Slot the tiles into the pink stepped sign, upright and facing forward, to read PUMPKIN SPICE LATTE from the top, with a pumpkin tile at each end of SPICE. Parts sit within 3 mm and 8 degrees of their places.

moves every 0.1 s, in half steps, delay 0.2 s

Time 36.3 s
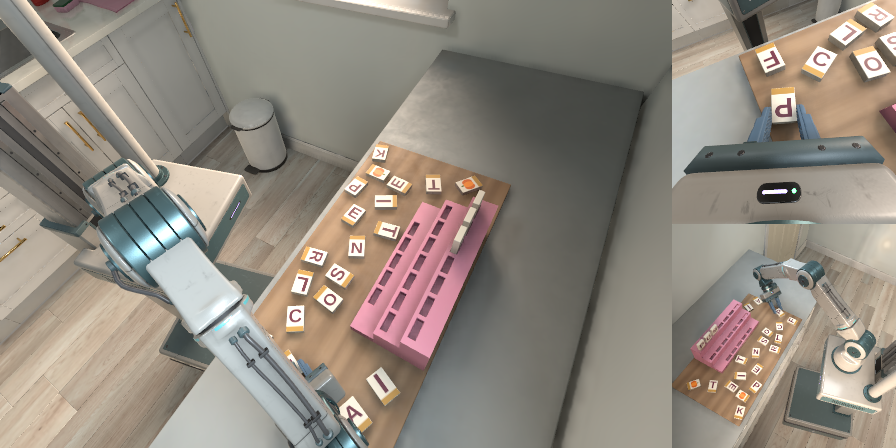C556 R460678284457570556579500561035e438587305

R528446517471490492500
R553446530454484486500
R580444544445482480500
R594442551445482476500
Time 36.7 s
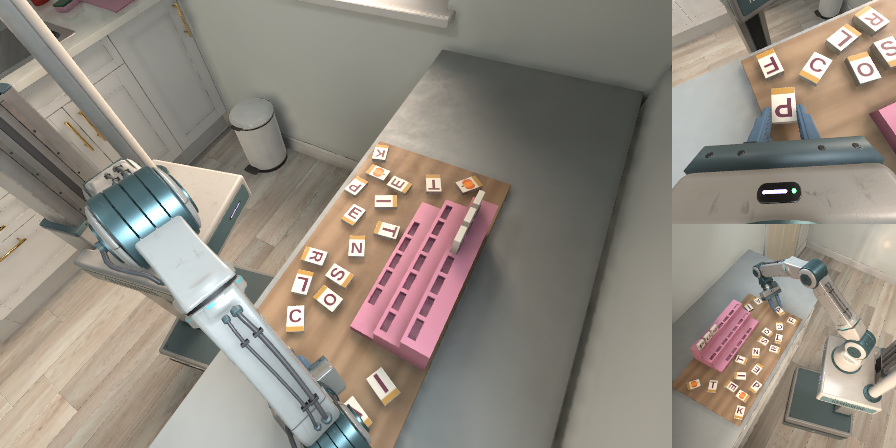C556 R464671285457579545577506564035e437575316

R602442552449482471500
R604444555452482468500
R604446555457482465500
R605448557460482462500
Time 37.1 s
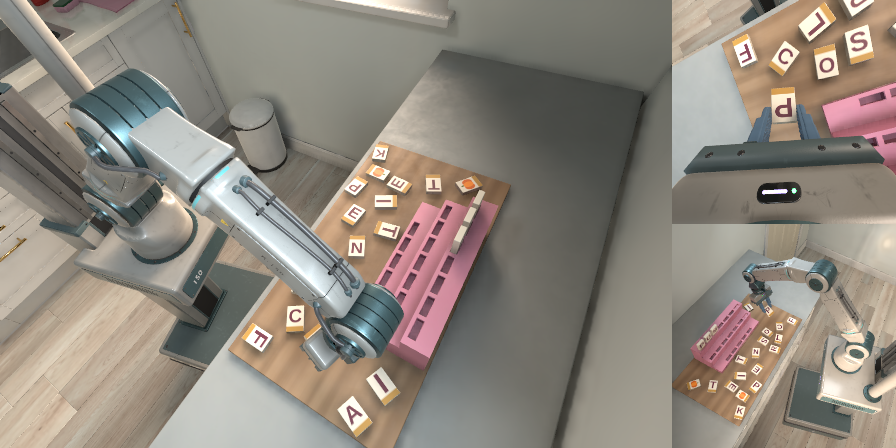C556 R483659295470595506570518569035e436561337

R607450558464482459500
R607452558467482456500
R607456556470482453500
R607460556472480449500
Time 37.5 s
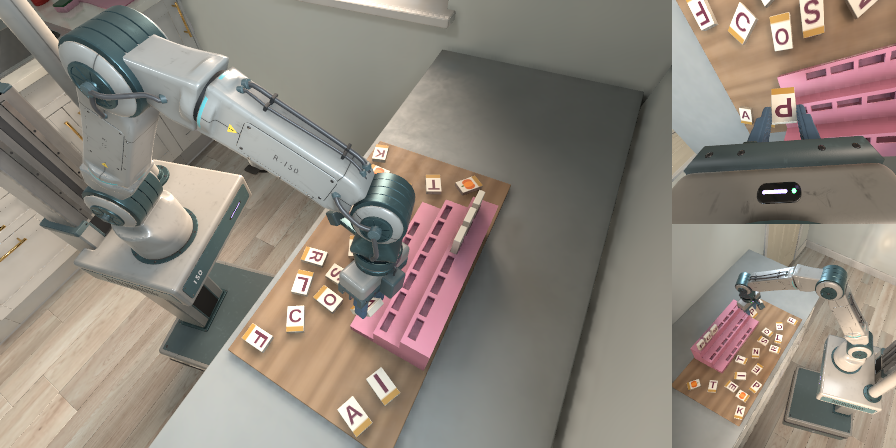C556 R505649307496597477567519572035e432555352

R604468555477478447500
R593476549480478448500
R572490537485480454500
R551502525491484461500
